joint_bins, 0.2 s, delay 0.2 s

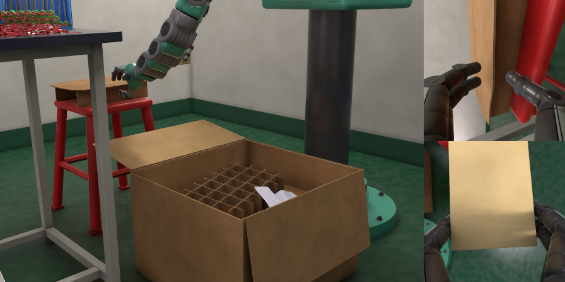R joints 43 20 30 30 19 0 -44, 431 -519 588, 47 16 -87, 33 -94 0, 92, tips 0 -57 146, 12 52 147, -12 52 147. L joints -1 35 -9 12 -63 -16 24, 741 -228 529, 34 -86 -37, -14 35 -93, 34, tips 0 25 144, 12 -26 146, -12 -26 146. Camera 1035 1578 815, -33 -91 -27, -94 34 -2

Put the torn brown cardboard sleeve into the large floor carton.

128 128 128 128 128 128 128 155 128 128 128 128 128 128 128 128 128 118 129 133 127 126 128 132 65 128 128 128 128 129 128 128 129 128
